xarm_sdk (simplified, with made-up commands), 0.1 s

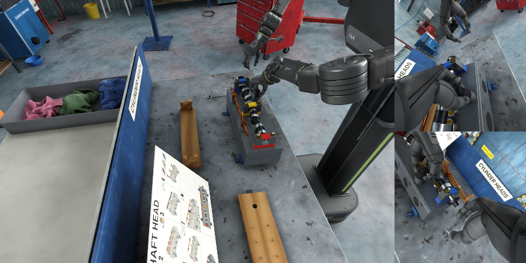R 417 -270 192, 0 0 -100, 93 37 0, 29, tips 13 18 104, 20 60 105, 6 60 105, -8 34 55, -18 33 50. L 432 -91 158, 1 0 -100, -49 87 -1, 16, tips 13 -25 104, 17 -53 105, 5 -53 104, -8 -36 47, -18 -35 43. Base. Camera 726 669 773, 0 -68 -73, -99 9 -9
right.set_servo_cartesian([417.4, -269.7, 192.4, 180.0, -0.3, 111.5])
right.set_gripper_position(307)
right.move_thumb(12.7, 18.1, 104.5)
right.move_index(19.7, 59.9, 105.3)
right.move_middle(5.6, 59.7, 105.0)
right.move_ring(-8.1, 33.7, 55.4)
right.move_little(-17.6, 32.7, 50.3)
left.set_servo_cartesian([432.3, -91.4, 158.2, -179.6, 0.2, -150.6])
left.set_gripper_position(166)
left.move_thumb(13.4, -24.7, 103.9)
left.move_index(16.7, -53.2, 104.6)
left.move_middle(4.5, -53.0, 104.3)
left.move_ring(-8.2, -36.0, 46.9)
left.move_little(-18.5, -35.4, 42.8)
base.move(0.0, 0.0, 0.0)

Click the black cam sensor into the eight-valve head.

right.set_servo_cartesian([418.3, -269.4, 191.8, 180.0, -0.3, 111.5])
right.set_gripper_position(308)
right.move_thumb(12.0, 18.2, 104.7)
right.move_index(19.1, 59.9, 105.3)
right.move_middle(5.4, 59.9, 105.8)
right.move_ring(-8.2, 33.7, 55.4)
right.move_little(-17.5, 32.9, 50.4)
left.set_servo_cartesian([432.5, -90.1, 141.6, -179.9, 0.1, -150.6])
left.set_gripper_position(4)
left.move_thumb(19.4, -63.7, 81.6)
left.move_index(16.3, -32.4, 95.8)
left.move_middle(3.9, -34.3, 94.9)
left.move_ring(-8.2, -36.1, 46.6)
left.move_little(-18.2, -35.4, 42.9)
